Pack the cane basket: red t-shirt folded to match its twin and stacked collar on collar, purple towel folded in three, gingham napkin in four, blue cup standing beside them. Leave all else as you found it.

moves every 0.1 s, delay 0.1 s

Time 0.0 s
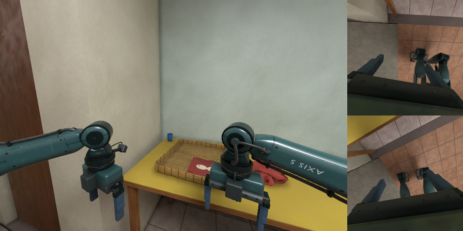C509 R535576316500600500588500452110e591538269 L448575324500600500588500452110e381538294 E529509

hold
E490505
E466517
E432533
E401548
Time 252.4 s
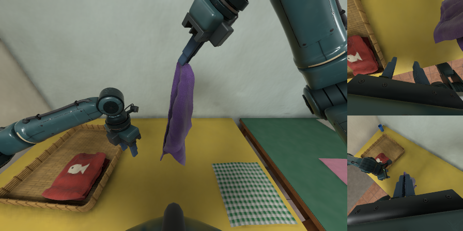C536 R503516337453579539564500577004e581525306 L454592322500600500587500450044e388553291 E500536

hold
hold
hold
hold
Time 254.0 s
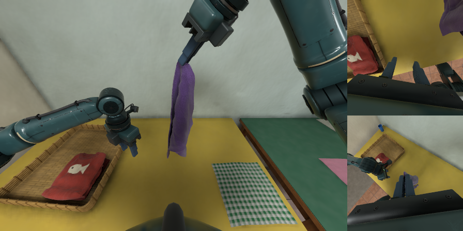C536 R503516337453579539564500577004e581525306 L454592322500600500587500450044e388553291 E500536

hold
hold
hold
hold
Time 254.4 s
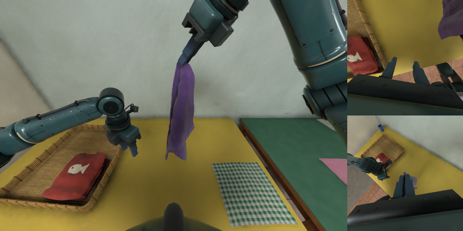C536 R503516337453579539564500577004e581525306 L454592322500600500587500450044e388553291 E500536

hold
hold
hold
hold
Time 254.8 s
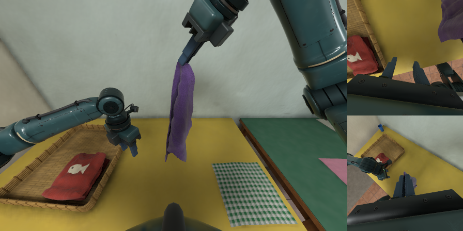C536 R503516337453579539564500577004e581525306 L454592322500600500587500450044e388553291 E500536

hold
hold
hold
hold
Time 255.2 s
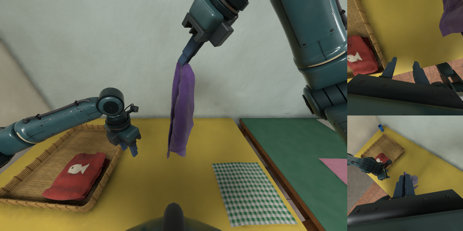C536 R503516337453579539564500577004e581525306 L454592322500600500587500450044e388553291 E500536

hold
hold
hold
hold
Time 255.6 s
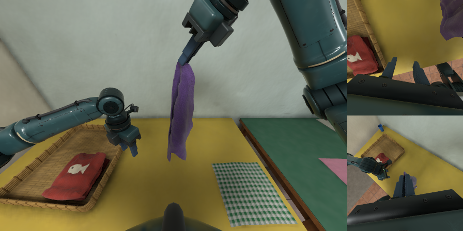C536 R503516337453579539564500577004e581525306 L454592322500600500587500450044e388553291 E500536

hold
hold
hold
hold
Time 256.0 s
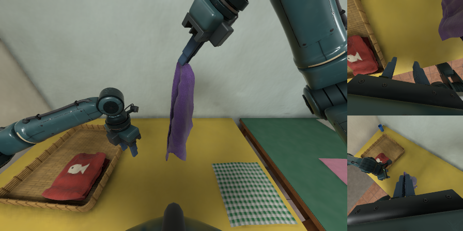C536 R503516337453579539564500577004e581525306 L454592322500600500587500450044e388553291 E500536

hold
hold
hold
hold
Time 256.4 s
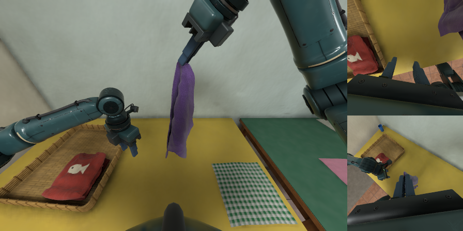C536 R503516337453579539564500577004e581525306 L454592322500600500587500450044e388553291 E500536

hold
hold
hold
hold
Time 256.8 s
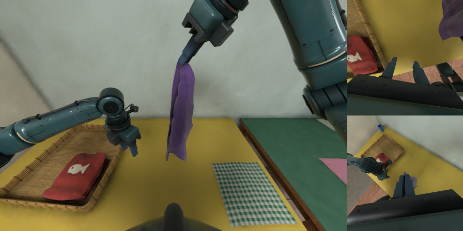C536 R503516337453579539564500577004e581525306 L454592322500600500587500450044e388553291 E500536

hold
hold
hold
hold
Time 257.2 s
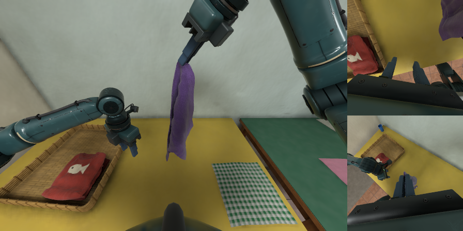C536 R503516337453579539564500577004e581525306 L454592322500600500587500450044e388553291 E500536

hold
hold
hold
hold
